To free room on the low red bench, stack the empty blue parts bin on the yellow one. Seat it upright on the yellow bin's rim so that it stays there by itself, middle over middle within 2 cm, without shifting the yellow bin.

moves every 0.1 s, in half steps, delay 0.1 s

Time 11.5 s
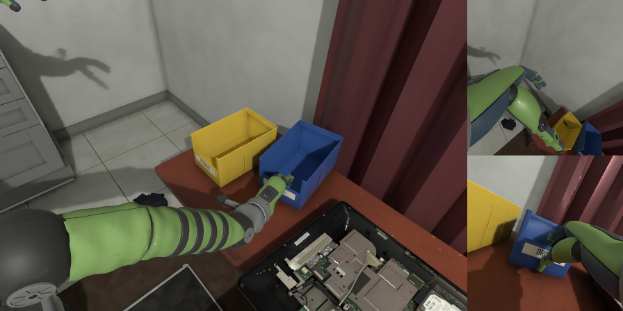C543 R527662377532578554559439553010t515530647i522554643m506556643e436579285 L395539400581558510517494402118t515527641i523390644m506390644e272461358

Ri500499500
Rt500504500i500498500m500498500
Rt500506499i500497499
Rt501507499i500496499m500498499
Rt501508499i500495498m500497499
Rt501510500i499494499m500496499
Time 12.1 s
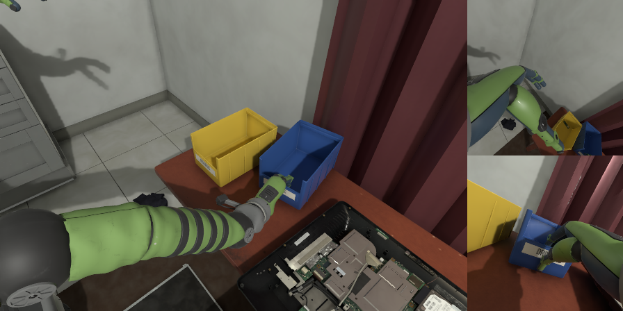C543 R527662377532578554559439553007t515532646i522553643m506555643e436579285 L395539400581558510517494402118t515527641i523390644m506390644e272461358

Rt501511499i499493498m500495499
R498500499t501512499i499493498
R489500496500502500500t501513499i499492497m500495498
R476500489500506500500t501515499i498491497m500494498
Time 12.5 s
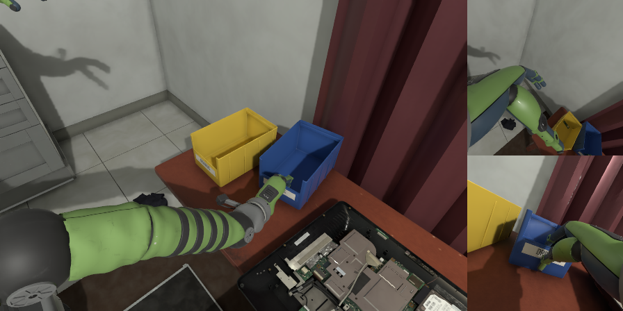C543 R527662377532578554559439553005t515533646i523552643m506553643e436579286 L395539400581558510517494402118t515527641i523390644m506390644e272461358

R456498480501510498500t501516499
R439496470501514498500t502517498i498490496
